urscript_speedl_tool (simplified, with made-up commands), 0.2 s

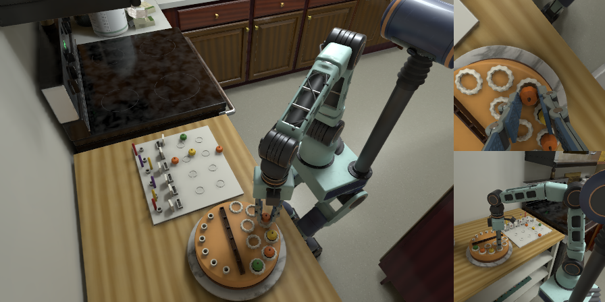R 120 758 433, 1 100 0, 100 -1 -7, 27. Base. Camera 1759, 1 75 66, 100 -1 0

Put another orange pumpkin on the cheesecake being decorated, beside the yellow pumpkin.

speedl(in_tool([0.000, -0.003, 0.035, 0.00, 0.00, 0.00]), a=5)
rq_move(213)
set_base([0.000, 0.000, 0.00])
